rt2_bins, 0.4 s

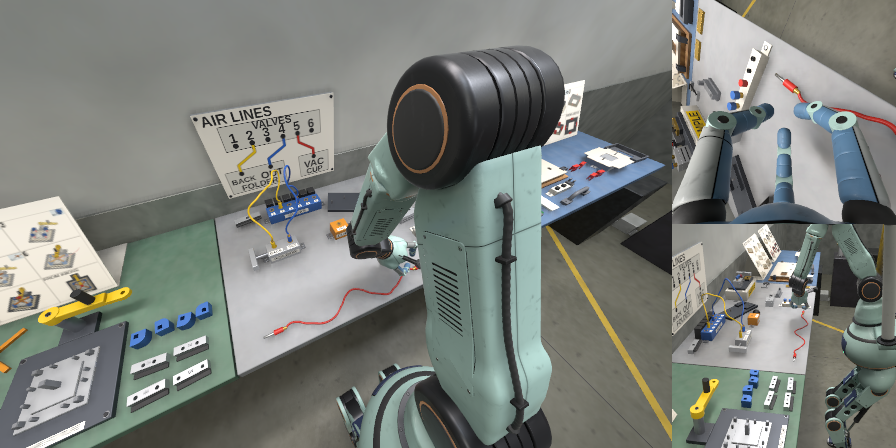R 305 -186 927, 0 -68 -73, 5 73 -68, 28, tips 0 -22 147, 19 10 147, -19 11 146. Base. Head -25 48. Camera 44 177 1521, 61 -28 -74, -42 -91 0

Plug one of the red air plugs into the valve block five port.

0 119 125 115 123 133 130 205 128 128 128 128 128 128 128 128 128 128 128 128 128 128
